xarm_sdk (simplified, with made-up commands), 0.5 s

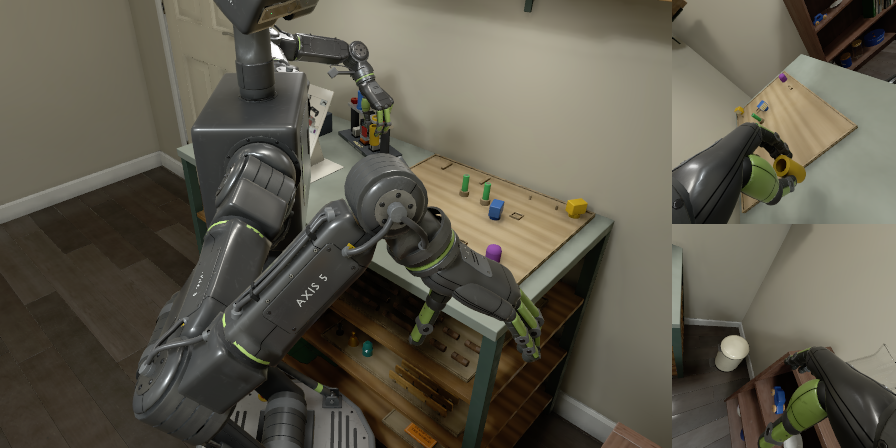R 314 -462 358, 0 0 -100, 100 0 0, 96, tips 15 -12 123, 21 106 124, 4 106 125, -13 107 122, -28 104 102. L 258 576 164, 0 -1 -100, -66 75 -1, 20, tips 14 -29 124, 24 -65 125, 5 -65 125, -10 -41 57, -21 -41 52. Base. Camera 174 -902 801, -2 84 -55, 100 2 -1
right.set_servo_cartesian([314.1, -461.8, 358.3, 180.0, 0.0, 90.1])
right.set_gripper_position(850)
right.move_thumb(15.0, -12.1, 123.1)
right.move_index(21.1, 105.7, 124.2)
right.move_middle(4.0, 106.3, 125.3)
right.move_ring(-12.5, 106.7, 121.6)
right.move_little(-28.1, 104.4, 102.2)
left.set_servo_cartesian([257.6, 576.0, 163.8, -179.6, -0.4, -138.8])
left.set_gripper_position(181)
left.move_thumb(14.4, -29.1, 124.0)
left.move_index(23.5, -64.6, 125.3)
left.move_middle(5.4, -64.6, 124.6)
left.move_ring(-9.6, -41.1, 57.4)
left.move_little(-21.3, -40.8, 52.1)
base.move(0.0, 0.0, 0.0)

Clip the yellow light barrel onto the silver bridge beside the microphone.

right.set_servo_cartesian([314.1, -461.5, 358.5, 180.0, 0.1, 90.1])
right.move_thumb(14.9, -12.0, 123.1)
left.set_servo_cartesian([272.5, 718.5, 218.1, -180.2, -0.1, -103.7])
left.set_gripper_position(49)
left.move_thumb(18.3, -56.9, 113.1)
left.move_index(21.0, -48.8, 119.5)
left.move_middle(5.2, -52.0, 118.9)
left.move_ring(-10.2, -43.7, 55.4)
left.move_little(-21.2, -41.6, 51.2)
base.move(-0.1, -0.1, 0.0)
